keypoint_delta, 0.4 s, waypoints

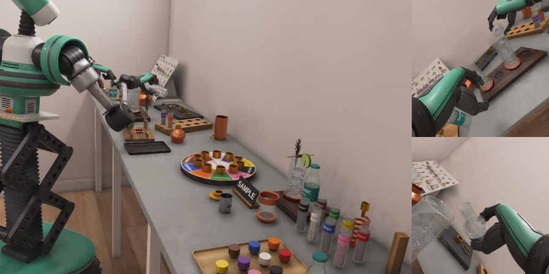R -252 394 2043, 54 64 54, 29 -75 60, 48, tips 15 13 124, 24 76 126, 7 77 125, -10 43 56, -22 42 51. L -527 424 2171, 26 97 4, -95 26 -18, 40, tips 15 -19 124, 24 -75 125, 6 -75 125, -10 -40 66, -21 -39 60. Base. Camera 568, 2 30 95, 100 -7 0

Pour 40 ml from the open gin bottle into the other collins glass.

R515495497451508518463538497t501531493i498486498m499484496r500500500l500500500 L500500500504498500495501499t500501500i500500500m500500500l501500499 B500500500
